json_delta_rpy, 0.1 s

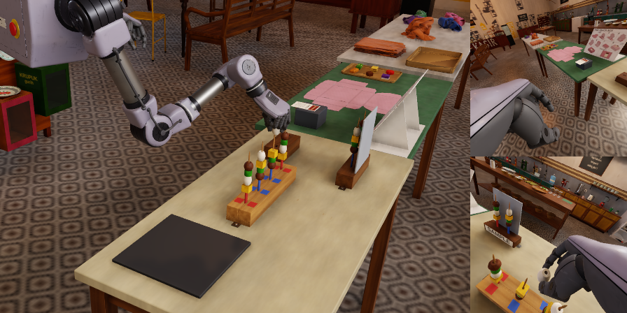R 551 -364 243, 20 13 -97, 44 -90 -3, 10, tips 15 29 124, 22 62 125, 5 44 63, -12 42 56, -28 39 51. L 550 400 333, 4 -37 -93, -97 -23 6, 18, tips 15 -24 124, 22 -69 126, 5 -44 74, -11 -40 66, -27 -38 59. Base. Camera -579 -1373 857, 62 65 -43, 74 -67 6

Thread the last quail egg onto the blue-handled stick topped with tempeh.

{"right": {"position": {"x": 1.3, "y": 2.0, "z": 1.2}, "grip": 0.00}, "left": {"grip": 0.19}}
